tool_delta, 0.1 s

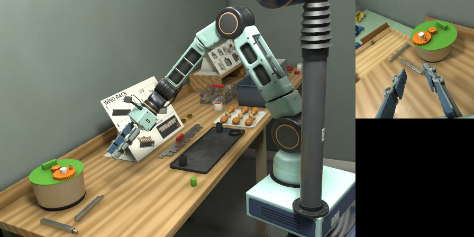R -268 536 1209, -70 64 -32, -42 -1 91, 44. Base. Camera 714, -3 34 94, 100 9 0

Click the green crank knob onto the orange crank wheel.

R459485469501499500500 B500500500
